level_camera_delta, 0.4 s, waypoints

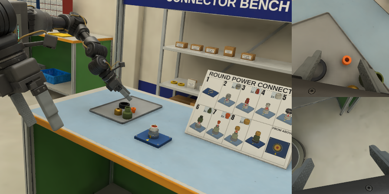R -184 246 539, 42 91 1, 66 -30 -69, 110. L -49 466 1399, 71 69 12, 16 0 -99, 73. Base. Camera 551, 3 32 95, 100 -8 0

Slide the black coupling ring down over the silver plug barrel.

R501500500 L481528547500488500500 B500500500
